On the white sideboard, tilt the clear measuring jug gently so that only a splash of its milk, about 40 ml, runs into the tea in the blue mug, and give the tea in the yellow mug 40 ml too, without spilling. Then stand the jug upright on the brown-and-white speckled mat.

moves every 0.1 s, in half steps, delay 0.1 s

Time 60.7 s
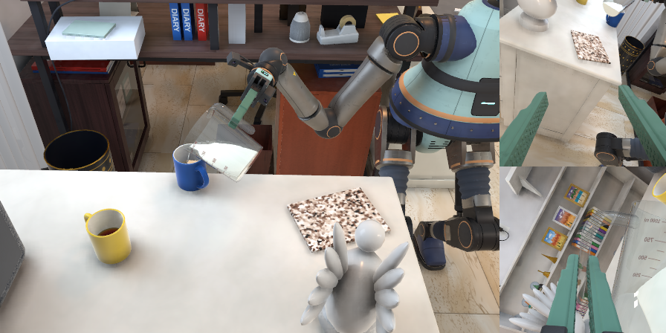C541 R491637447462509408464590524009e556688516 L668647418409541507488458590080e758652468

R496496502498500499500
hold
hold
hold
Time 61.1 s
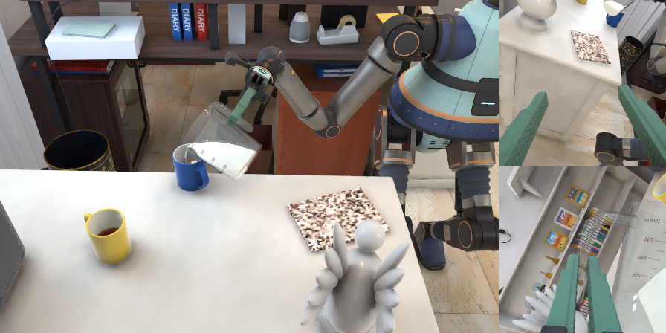C541 R491637448462509408465591523009e555688516 L668647418409541507488458590080e758652468

hold
hold
hold
hold
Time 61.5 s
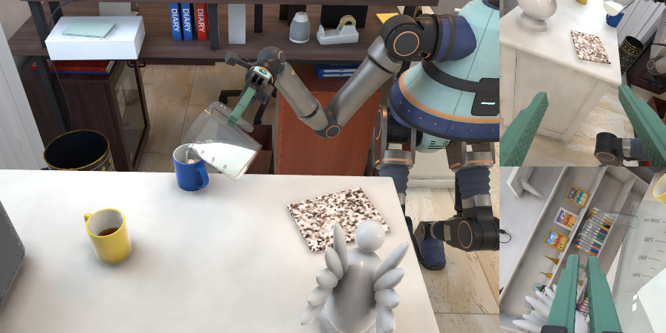C541 R491637448462509408465591523009e555688516 L668647418409541507488458590080e758652468

hold
hold
hold
hold
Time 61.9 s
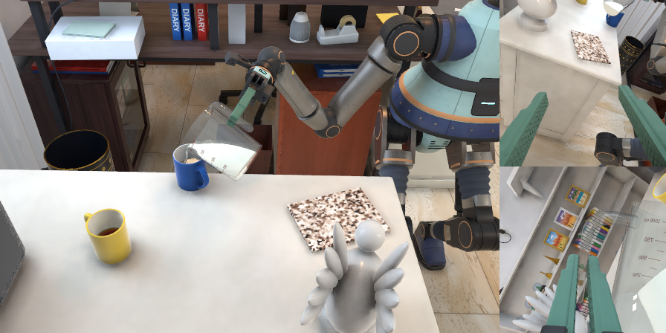C541 R491637448462509408465591523009e555688516 L668647418409541507488458590080e758652468

R507496497502500504500
R512496494505500511500
R517496493508500516500
R521498491510498520500
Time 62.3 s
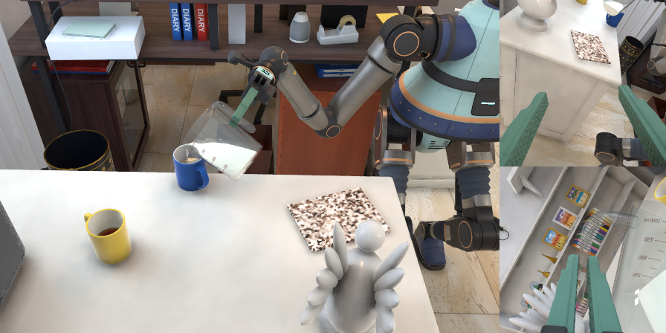C541 R492637447462509408461589525009e556688516 L668647418409541507488458590080e758652468

R523498489511498523500
R521498488511500525500
R514500488511500523500
R506498485510500520500
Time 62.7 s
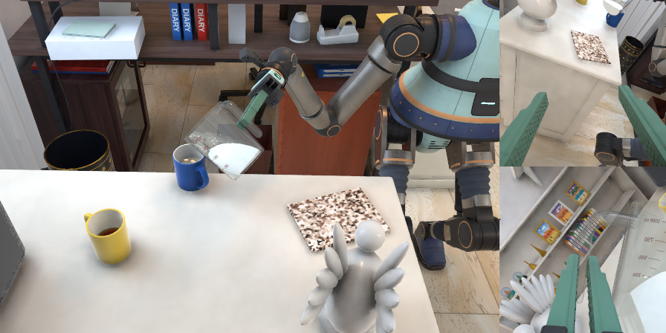C541 R497637444460511409447578533009e556689519 L668647418409541507488458590080e758652468

R492496477509500519500
R479494468508498516500
R464494454506498512500
R455492443504500508500
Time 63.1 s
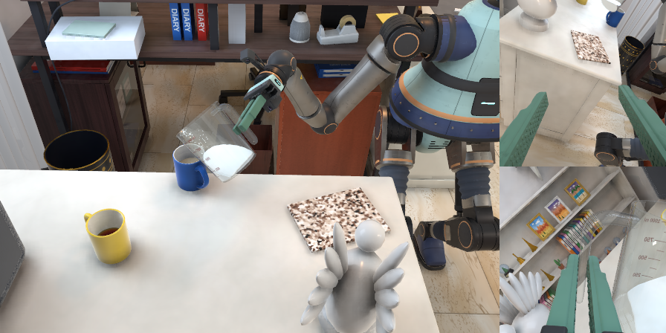C541 R494636438460512409438569537009e553687519 L668647418409541507488458590080e758652468

R447492430501500506500
R441492424498500503500e472462453
R441492424493500500500
R443492425488500499500
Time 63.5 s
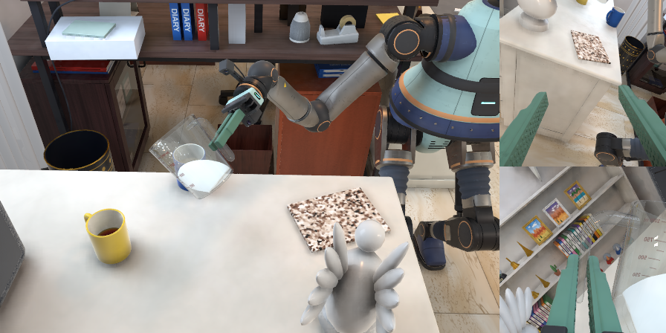C541 R481635423460511409436567536009e546679512 L668647418409541507488458590080e758652468

R447494430487500498500
R452494436488500496500
R456496441487500493500
R461496448489500492500
